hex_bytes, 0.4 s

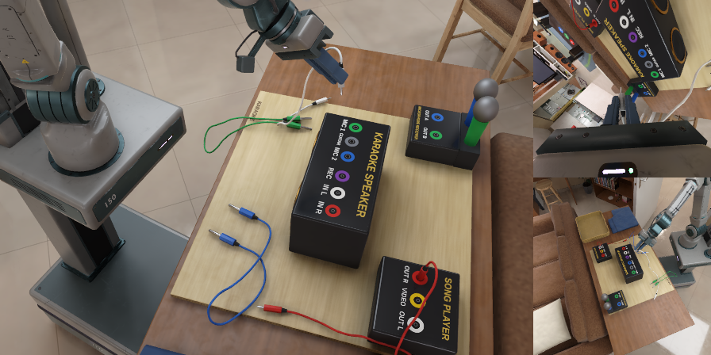R 119 522 650, 71 69 -9, -46 56 69, 11. Base. Camera 845, 0 77 63, 100 0 0

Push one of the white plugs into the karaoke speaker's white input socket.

AFD6DE9B98877E0E28FFF800800800
